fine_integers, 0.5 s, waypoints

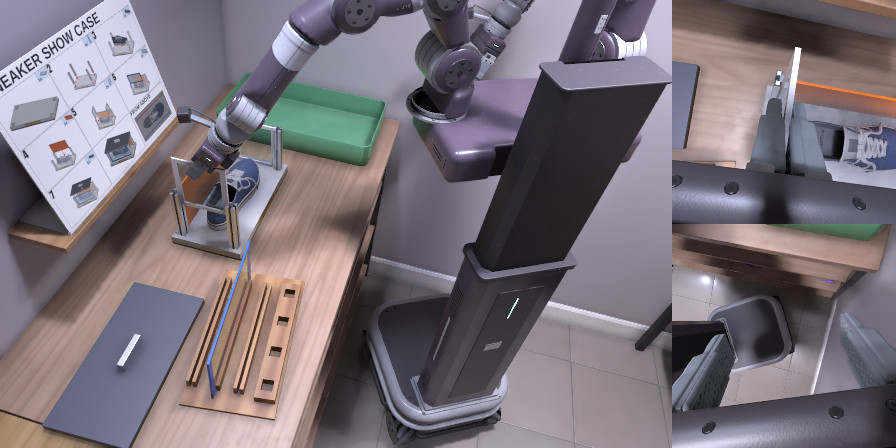R 351 -31 280, -2 43 -90, 99 -12 -7, 94. L 100 704 240, 28 50 -82, 88 -48 1, 7. Base. Camera -807 670 993, 66 -22 -71, -24 -97 7
35104,-3078,27971,-20820,-18212,-3975,9400,9993,70407,24018,-23530,-13917,-7543,717,0,0,0

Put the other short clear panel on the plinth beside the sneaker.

35098,-3089,27968,-20819,-18209,-3971,9400,9935,70370,19023,-23511,-13916,-7538,17,3,3,-5
